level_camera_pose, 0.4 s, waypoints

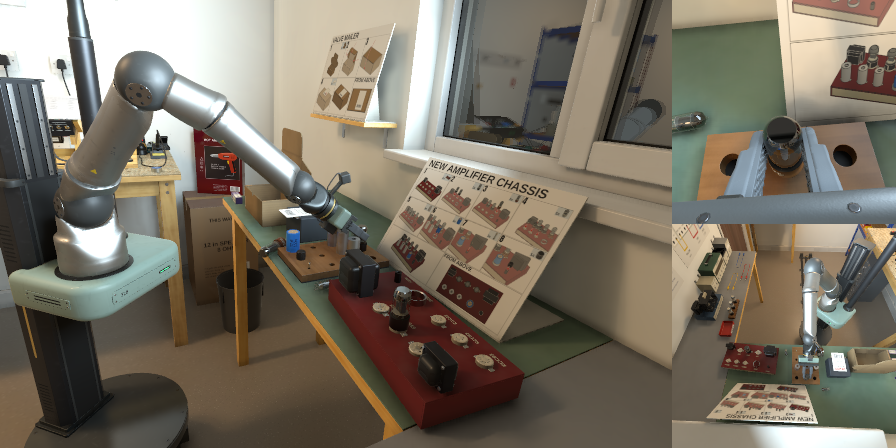R 84 344 923, 71 61 36, 45 0 -89, 27. Base. Camera 411, 2 33 94, 100 -6 0
R521586481571561536545500411027 B500500500

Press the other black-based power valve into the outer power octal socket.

R521587481570562536546500411042
